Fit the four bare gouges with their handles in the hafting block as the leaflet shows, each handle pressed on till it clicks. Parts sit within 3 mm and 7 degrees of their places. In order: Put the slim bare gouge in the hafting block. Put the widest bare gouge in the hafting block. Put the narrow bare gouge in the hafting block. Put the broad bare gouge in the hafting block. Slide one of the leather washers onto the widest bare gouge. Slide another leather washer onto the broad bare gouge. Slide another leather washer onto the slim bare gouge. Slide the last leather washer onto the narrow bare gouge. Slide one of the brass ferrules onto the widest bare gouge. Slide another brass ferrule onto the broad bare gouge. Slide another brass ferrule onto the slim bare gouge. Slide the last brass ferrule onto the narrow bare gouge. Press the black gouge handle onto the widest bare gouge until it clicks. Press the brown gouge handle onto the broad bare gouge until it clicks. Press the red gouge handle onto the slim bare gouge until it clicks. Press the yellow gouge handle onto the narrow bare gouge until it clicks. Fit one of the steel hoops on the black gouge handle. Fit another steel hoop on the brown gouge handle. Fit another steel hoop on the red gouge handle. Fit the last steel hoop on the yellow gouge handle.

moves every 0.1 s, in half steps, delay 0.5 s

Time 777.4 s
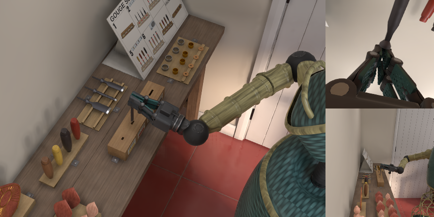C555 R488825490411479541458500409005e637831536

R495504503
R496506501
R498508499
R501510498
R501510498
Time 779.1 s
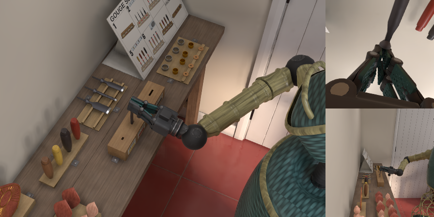C555 R487832491411479541458500409005e637834534

R498510499
R498510499
R498510499
R498510499
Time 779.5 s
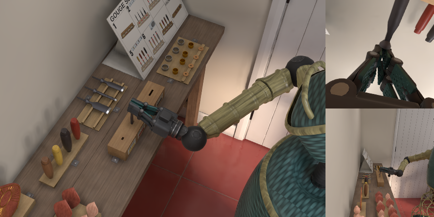C555 R487834491411479541458500409005e637835534

R498510499
R498510499e504512493
R498510499
R498510499
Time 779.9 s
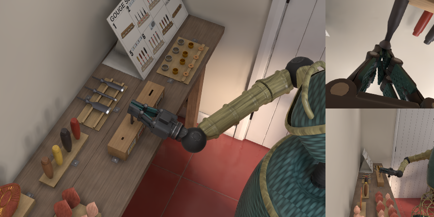C555 R487836491411479541458500409005e637836533

R498500499
hold
hold
hold
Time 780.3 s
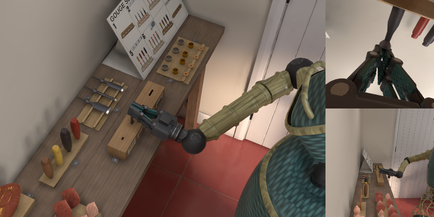C555 R487839491411479541458500409005e638837533

hold
hold
R500500500498500499524
hold
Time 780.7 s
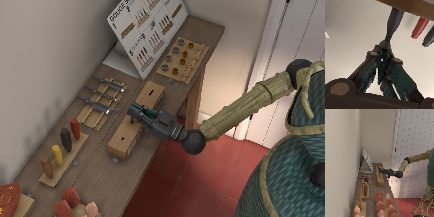C555 R487839491411479541458500409005e638837532

hold
hold
R498488499
R498468499
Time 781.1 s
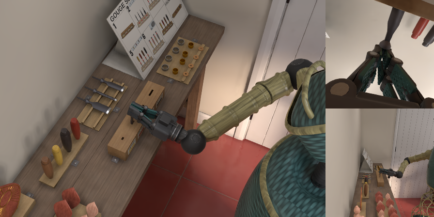C555 R487839491411479541458500409005e638837532

R499442502501500498500
R498420508498500493500e492456521
R488426515492500483500e487446526
R475456522488500474500e480438528
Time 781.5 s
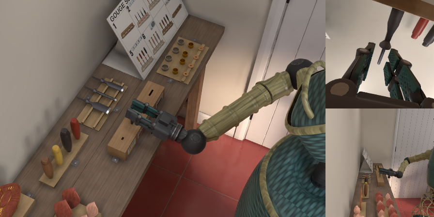C555 R487839491411480541458500409030e638837533

R466482528486500467500e472434526
R461494531485500465500e465434522
R457500530485500465500e461432521
R455504527485500465500e456432517
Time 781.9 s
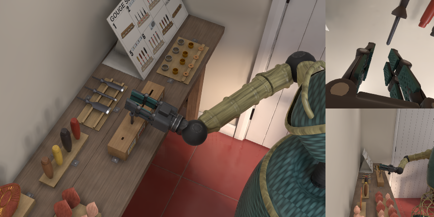C555 R486825492411483542458500409030e637831536

R458510526483500464500e455436513
R460516525483500464500e456442509
R463520523485500465500e455444507
R464526519485500465500e453448504
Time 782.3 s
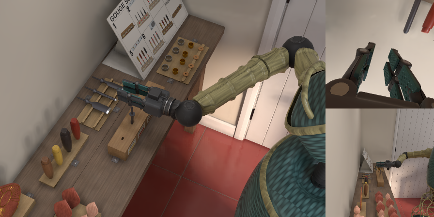C555 R480821498410506543457500410030e631817541

R466532520483500462500e452456500
R466534518483500464500
R468536518485500465500
R471540517485500465500e448472492
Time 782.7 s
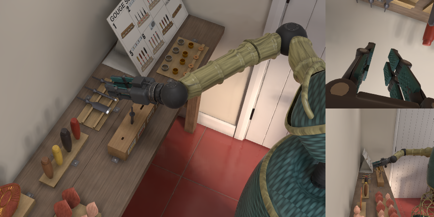C555 R469824505416537540457499410030e622804544

R471540517485502465500e445478489
R471542517485502465500e438486484
R469540517485500465500e437488481
R469542517485500465500e433490478
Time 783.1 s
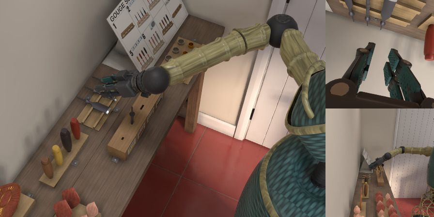C555 R462831509429562534457499410030e611794544

R471542517485500465500e432494476
R471538517484500467500e429500471
R474532514487500470500e434502470
R478526511490500475500e443502472
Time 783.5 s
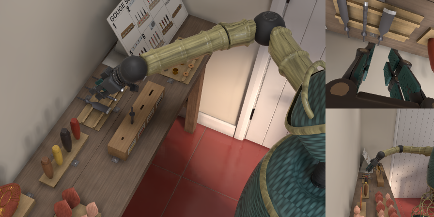C555 R456839513446580527456500410030e599790542

R486520507494502484500e462506480
R493508504498502493500
hold
hold
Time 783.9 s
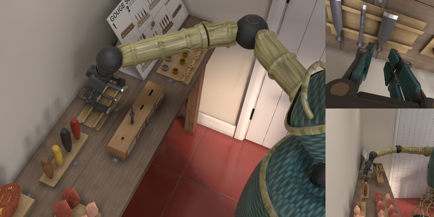C555 R450848517469594515456500410030e584789537

R486506507
R469516515
R456526517499498502500
R454534519
